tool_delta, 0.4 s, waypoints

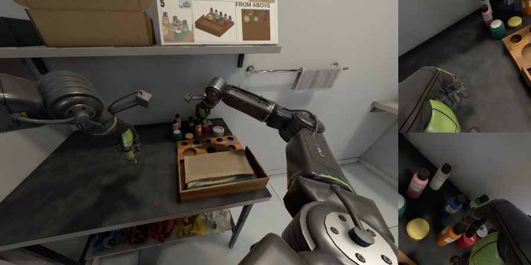R 12 344 571, 0 100 1, -34 -1 94, 36, tips 15 22 124, 24 74 126, 6 72 125, -10 40 66, -21 39 60. L -191 284 286, 14 99 -10, 31 -14 -94, 46, tips 15 -16 124, 21 -77 125, 4 -78 125, -13 -78 122, -28 -80 109. Base. Head -33 35. Camera 444, 0 58 81, 100 0 0

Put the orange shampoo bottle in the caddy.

R503515489501500500499t500500501i499499499m500499500r500500500l500500500 L500500500500500500499t500500500i500499499m500500500r500500500l500501500 B500500500 E501500
